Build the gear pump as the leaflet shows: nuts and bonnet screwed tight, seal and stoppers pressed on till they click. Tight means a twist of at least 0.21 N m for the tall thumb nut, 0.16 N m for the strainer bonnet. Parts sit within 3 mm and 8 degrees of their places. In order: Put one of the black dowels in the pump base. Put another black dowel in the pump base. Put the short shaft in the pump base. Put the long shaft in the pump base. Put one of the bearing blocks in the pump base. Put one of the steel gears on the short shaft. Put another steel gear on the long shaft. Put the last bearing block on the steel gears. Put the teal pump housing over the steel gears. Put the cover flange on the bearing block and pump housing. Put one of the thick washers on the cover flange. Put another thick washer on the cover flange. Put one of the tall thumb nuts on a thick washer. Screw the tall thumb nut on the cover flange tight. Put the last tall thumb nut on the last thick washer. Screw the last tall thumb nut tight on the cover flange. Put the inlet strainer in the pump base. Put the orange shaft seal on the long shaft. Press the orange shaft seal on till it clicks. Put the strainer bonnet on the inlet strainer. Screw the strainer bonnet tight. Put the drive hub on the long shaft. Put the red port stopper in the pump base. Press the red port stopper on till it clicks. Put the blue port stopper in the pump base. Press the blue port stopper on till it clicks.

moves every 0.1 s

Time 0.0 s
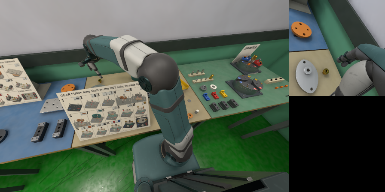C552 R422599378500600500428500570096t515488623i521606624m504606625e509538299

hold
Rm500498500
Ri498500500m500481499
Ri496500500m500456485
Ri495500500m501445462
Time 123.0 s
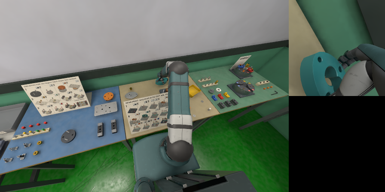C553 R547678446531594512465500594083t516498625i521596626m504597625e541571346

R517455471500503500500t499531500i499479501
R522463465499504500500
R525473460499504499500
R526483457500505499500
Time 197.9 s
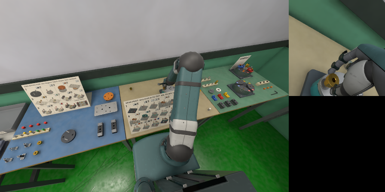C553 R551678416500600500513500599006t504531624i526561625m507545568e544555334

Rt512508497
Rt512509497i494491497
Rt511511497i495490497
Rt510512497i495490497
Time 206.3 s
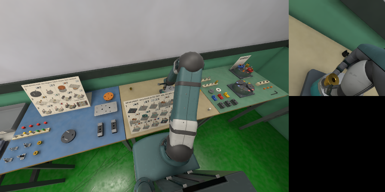C553 R551678416500600500513500599014t515526625i515566625m507545569e544555334

Rt501496500i500505500
R500500500t497497500i504503500
Rt490500500i510499500
Rt485505500i514495500
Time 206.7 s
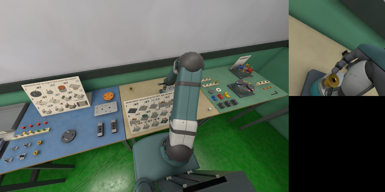C553 R551678416500600500513500599018t509524625i522568625m507545569e544555334

Rt486508500i513493500
Rt493509499i506492499
Rt502510499i499490498
Rt508512499i493488497
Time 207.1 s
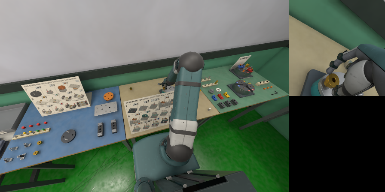C553 R551678416500600500513500599003t500533624i530559624m507545569e544555334

Rt511508500
hold
Rt510507499i495493497
Rt510507498i494493497
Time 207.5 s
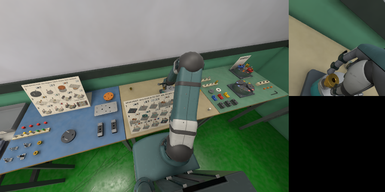C552 R551678416500600500513500599005t503532625i527560625m507545569e544555334

Rt511508498i493493497
Rt512509497i493492496
Rt513510497i494491496
Rt512511497i495490497
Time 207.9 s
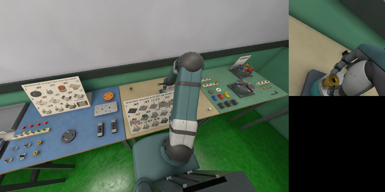C553 R551678416500600500513500599011t509528625i520564625m507545569e544555334

Rt510512497i496489497
Rt505500500i497500500
Rt502498499i498503499
Rt501496499i499505499
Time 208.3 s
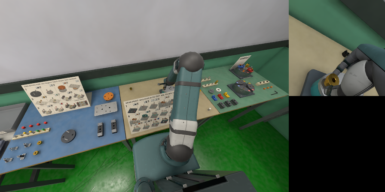C553 R551678416500600500513500599015t515526624i515567625m507545569e544555334

Rt499497500i502504500
Rt493499500i508501500
Rt487503500i513496500
Rt485507500i514493500
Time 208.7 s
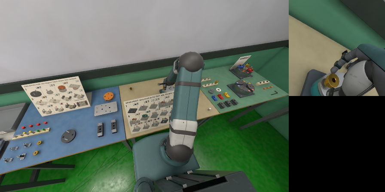C553 R551678416500600500513500599016t505525624i525567625m507545569e544555334

Rt490508500i509492500
Rt499510499i502491499
Rt506512499i495489498
Rt509512499i493488497
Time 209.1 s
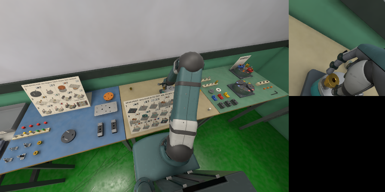C552 R551678416500600500513500599003t501534624i530559625m507545569e544555334

Rt510507500i494492498
Rt510507499
Rt511507499i495493497
Rt511507498i494493496
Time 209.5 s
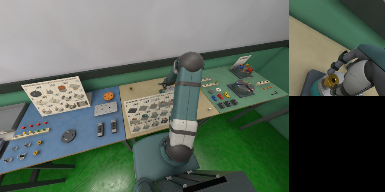C553 R551678416500600500513500599006t503532625i527560625m507545569e544555334

Rt512508497i493493496
Rt512509497i493492496
Rt512510497i494491497
Rt511512497i495490497
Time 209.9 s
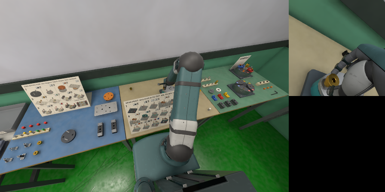C553 R551678416500600500513500599012t510528624i518564625m507545569e544555334

hold
Rt504499500i498501500
Rt501496500i499504500
Ri501505500
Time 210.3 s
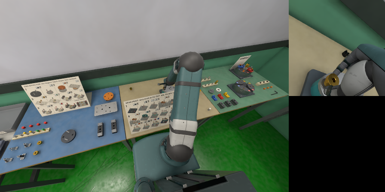C553 R551678416500600500513500599016t515525625i515567625m507545569e544555334

Rt495498500i505503500
Rt489501500i511499500
Rt485506500i515494500
Rt487507499i512493499
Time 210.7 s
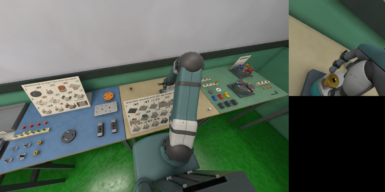C553 R551678416500600500513500599014t502527625i529566625m507545569e544555334

Rt495509499i505492499
Rt504511499i497490498
Rt509512499i493488497
Rt510508500i494491498
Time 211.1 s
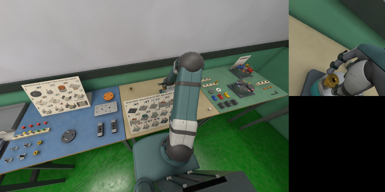C552 R551678416500600500513500599003t501534624i529559625m507545569e544555334

Rt510507500i495492498
Rt510507499i495493497
Rt511507498i494493497
Rt512508498i494493497
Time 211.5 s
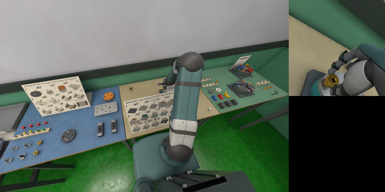C553 R551678416500600500513500599007t504531624i525561625m507545569e544555334

Rt512509497i493492496
Rt513510497i494491497
Ri495490497
Rt510512497i496489497
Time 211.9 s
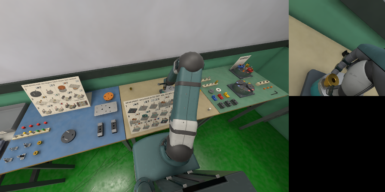C552 R551678416500600500513500599012t512528625i518565625m507545569e544555334

Rt505500500i497501500
Rt502497499i498503499
Rt501496499i500505499
Rt498497500i503503500
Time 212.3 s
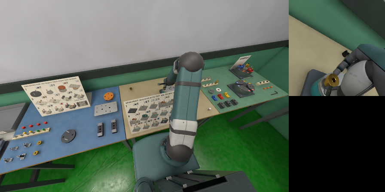C553 R551678416500600500513500599017t515524624i515568625m507545569e544555334

Rt492500500i509501500
Rt486504500i514496500
Rt485508500i513493500
Rt491508500i507492500
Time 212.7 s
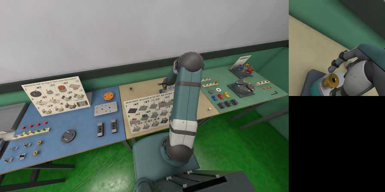C553 R551678416500600500513500599011t500528625i530564625m507545569e544555334

Rt501510500i500491499
Rt508512499i495488498
Rt510512499i494488497
Rt510507499i495492497
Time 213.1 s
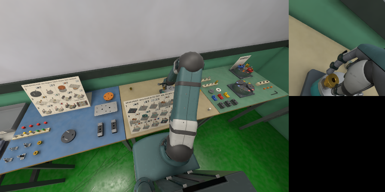C552 R551678416500600500513500599003t501534625i529558625m507545569e544555334

Rt510507499i494493497
Rt511507499i494493497
Rt511507498i493493497
Rt512508497i493492496
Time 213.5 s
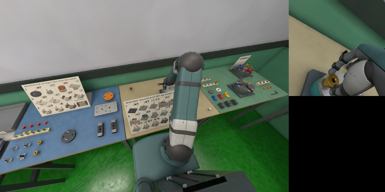C553 R551678416500600500513500599008t505530625i524562625m507545569e544555334

Rt513509497i494491496
Rt512511497i495491497
Rt511512497i496490497
hold
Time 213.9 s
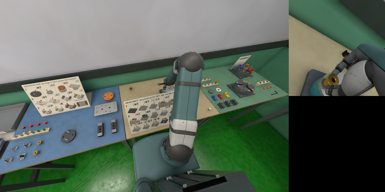C553 R551678416500600500513500599012t513527625i516565625m507545569e544555334

Rt504499500i498502500
Rt501496499i499505500
Rt499496499i501505500
R500500500t494498500i506502500
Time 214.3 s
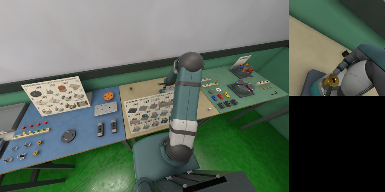C552 R551678416500600500513500599018t515524624i516569625m507545569e544555334

Rt488502500i512498500
Rt485507500i515494500
Rt489508500i511492500
Rt497509500i503491499
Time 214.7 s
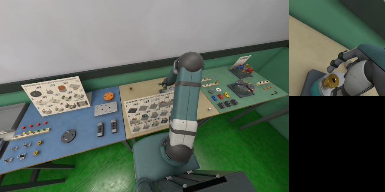C553 R551678416500600500513500599009t499530624i532563626m507545569e544555334

Rt505511499i496489497
Rt509512499i493488497
Rt510508500i494492498
Rt510507499
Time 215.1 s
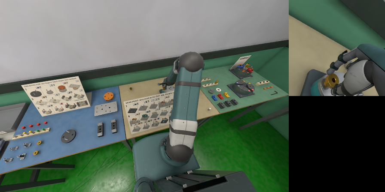C552 R551678416500600500513500599004t502533625i528559625m507545569e544555334

Rt510507499i494493497
Rt511507498
Rt512508497i494492496
Rt512509497i494492496
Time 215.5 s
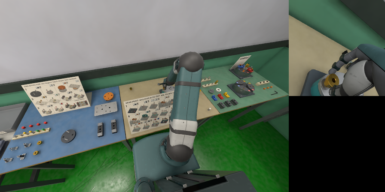C553 R551678416500600500513500599009t506529624i524562625m507545569e544555334

Rt512510497i493491496
Rt511511497
Rt510512497i497489497
Rt504500500i497501500
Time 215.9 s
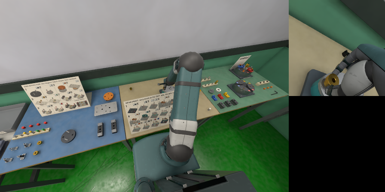C553 R551678416500600500513500599012t514527625i516565625m507545569e544555334

Rt502497500i498504500
Rt501496500i500505500
R500500500t497497500i504503500
Rt490501500i510500500
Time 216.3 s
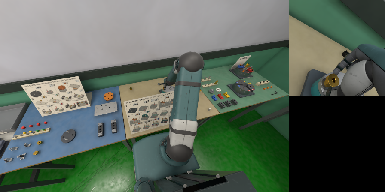C553 R551678416500600500513500599019t513523625i518569625m507545569e544555334

Rt485505500i514495500
Rt486508499i513493499
Rt493509499i506492499
Rt502510499i498490498
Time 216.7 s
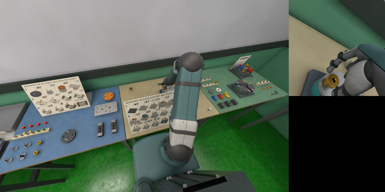C553 R551678416500600500513500599006t499532624i531561625m507545569e544555334

Rt509512499i494488498
Rt511508500i494491498
hold
Rt510507499i495493497
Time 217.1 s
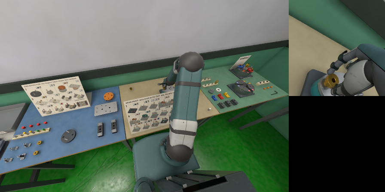C552 R551678416500600500513500599004t502533625i528559625m507545569e544555334

Rt511507498i495493497
Rt512507498i494493497
Rt512508498i493492497
Rt512509497i493492496
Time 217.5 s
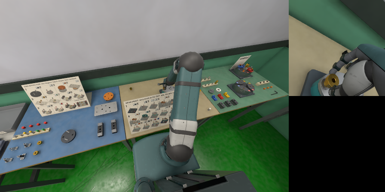C553 R551678416500600500513500599010t506529625i522563625m507545569e544555334

Rt512511497i494491497
Rt511512497i496490497
Rt506500500i497501500
Rt504498500i499503500
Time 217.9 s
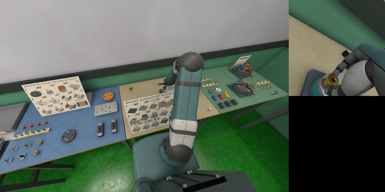C552 R551678416500600500513500599014t514526625i516566625m507545569e544555334

Rt502496499i499504499
Rt499497499i501503499
Rt493499500i507501500
Rt487503500i513497500
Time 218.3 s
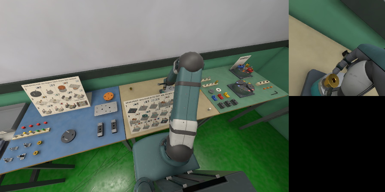C553 R551678416500600500513500599018t511523624i520569625m507545569e544555334

Rt485507500i515493500
Rt490508500i509492500
Rt498510500i501491500
Rt506512499i495489498
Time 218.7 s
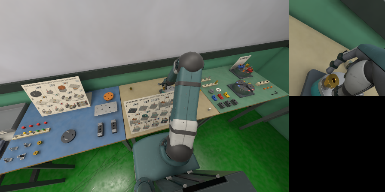C553 R551678416500600500513500599004t499533624i530559625m507545569e544555334

Rt509512499i493488497
Rt510507499i495492497
R500500500t510506499i495493497
Rt511506499i495493497
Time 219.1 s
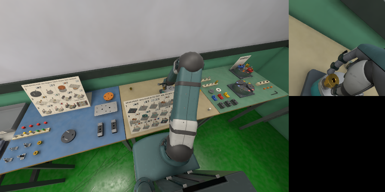C553 R551678416500600500513500599004t502533624i528559625m507545569e544555334

Rt512507498i494493496
Rt512508498i493493497
Rt512509497i493492496
Rt512510497i494491497
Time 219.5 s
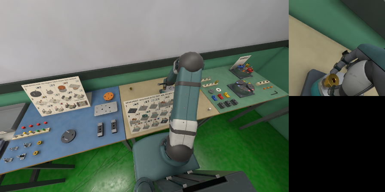C553 R551678416500600500513500599010t509529624i520564625m507545569e544555334

Rt511511497i496490497
Ri497489497
Rt504499500i498502500
Rt502496500i499504500
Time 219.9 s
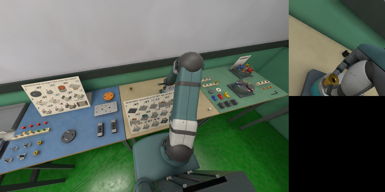C553 R551678416500600500513500599014t515526625i515566625m507545569e544555334

Rt500496500i500505500
Rt495498500i505503500
Rt489501500i511499500
Rt485506500i515494500
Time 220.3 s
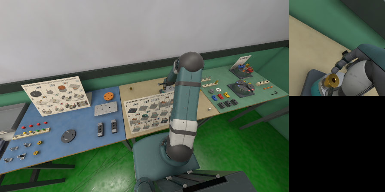C553 R551678416500600500513500599017t508524625i523569626m507545569e544555334

Rt487507499i512492499
Rt495509499i505492499
Rt504511499i497490498
Rt509512499i493488497
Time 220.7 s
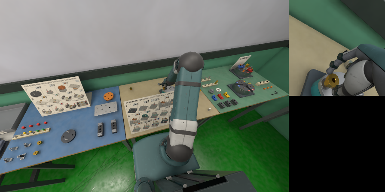C552 R551678416500600500513500599003t500534624i530558624m507545569e544555334

Rt510508500i494491498
Rt510507500i495493498
Ri495493497
Rt511507498i494493497
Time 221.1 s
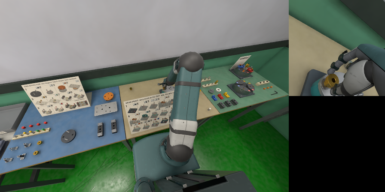C552 R551678416500600500513500599005t503532625i527560625m507545569e544555334

Rt512508497i494493496
Rt512508497i493492497
Rt512510497i494491497
Rt511511497i495490497
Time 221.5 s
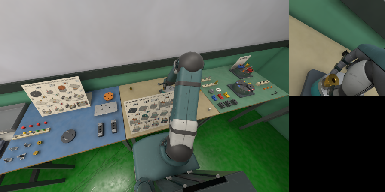C553 R551678416500600500513500599011t510528625i519564625m507545569e544555334

Rt509512497i496490497
Rt504500500i496501500
Rt502497500i498504500
Rt502496499i500505499
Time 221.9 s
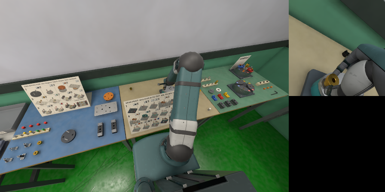C552 R551678416500600500513500599015t515526625i515567625m507545569e544555334

Rt498497499i503503499
Rt491500500i509501500
Rt486504500i514496500
Rt485507500i514493500
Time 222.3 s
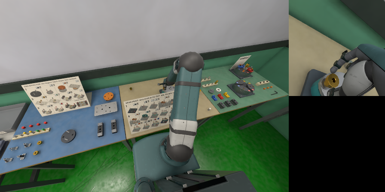C553 R551678416500600500513500599015t504526624i527567625m507545569e544555334

Rt492508500i508492500
Rt501510500i500491499
Rt508512499i494488498
Rt509512499i493488497
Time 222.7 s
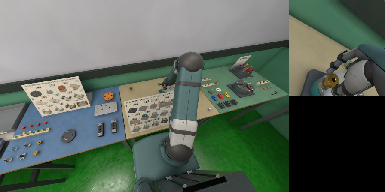C552 R551678416500600500513500599002t501534624i529558625m507545569e544555334

Rt510507499i495492497
Ri495493497
Rt511506499i494493497
Rt511507498i493493497
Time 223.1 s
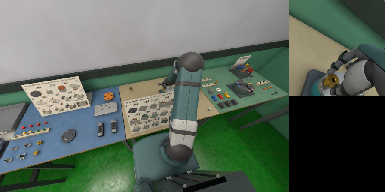C553 R551678416500600500513500599006t504531625i526560625m507545569e544555334

Rt512508497i493493496
Rt512509497i493492496
Rt512511497
Rt510512497i496490497
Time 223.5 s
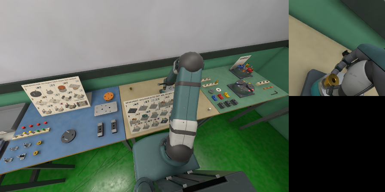C553 R551678416500600500513500599011t512528625i518564625m507545569e544555334

hold
R500500500t503498499i498502500
Rt502495499i499505500
Rt500496500i501505500
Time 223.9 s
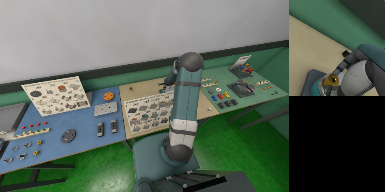C553 R551678416500600500513500599016t515525624i515568625m507545569e544555334

Rt494498500i506502500
Rt487502500i512498500
Rt484507500i514494500
Rt489508500i511492500
